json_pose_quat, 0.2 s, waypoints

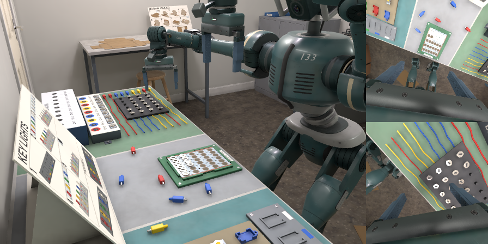R 366 -435 104, 1 7 -100, 82 -56 -3, 110. L 443 40 306, 0 0 -100, 0 -100 0, 110. Base. Camera 950 663 501, -48 -77 -41, -84 54 -3
{"right": {"position": [0.366, -0.435, 0.104], "rotation": [0.029, -0.884, -0.466, -0.019], "gripper": 0.110}, "left": {"position": [0.443, 0.040, 0.306], "rotation": [0.000, 1.000, 0.000, 0.000], "gripper": 0.110}, "base": [0.000, 0.000, 0.000]}

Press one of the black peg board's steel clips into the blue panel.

{"right": {"position": [0.379, -0.429, 0.100], "rotation": [0.001, -0.905, -0.426, 0.000]}, "base": [0.001, 0.000, 0.000]}
